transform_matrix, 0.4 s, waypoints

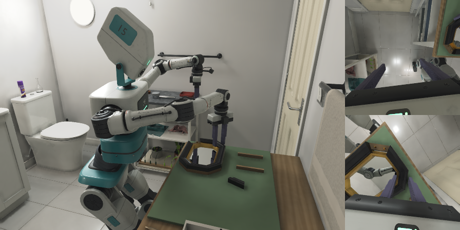R 518 78 54, 0 0 -100, 82 57 0, 42. L 390 380 182, 0 0 -100, 0 -100 0, 124. Base. Camera 422 -1058 642, -12 93 -36, 99 12 -1
right matrix: -0.569 0.822 0.000 0.518 0.822 0.569 -0.004 0.078 -0.003 -0.002 -1.000 0.054; gripper: 0.042
left matrix: 1.000 -0.004 0.001 0.390 -0.004 -1.000 -0.003 0.380 0.001 0.003 -1.000 0.182; gripper: 0.124
base: 0.000 0.000 0.000

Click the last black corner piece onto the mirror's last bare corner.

right matrix: -0.609 0.793 -0.005 0.528 0.793 0.609 -0.001 0.036 0.002 -0.004 -1.000 0.093
